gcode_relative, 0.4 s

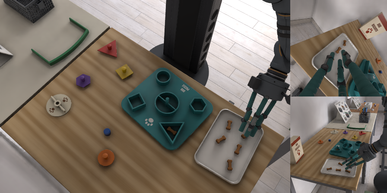R 404 554 58, 76 14 -64, 63 11 77, 29. Camera 894 525 996, -35 -31 -88, -63 78 -2

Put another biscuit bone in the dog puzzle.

G91 G1 X7.9 Y1.1 Z-6.0
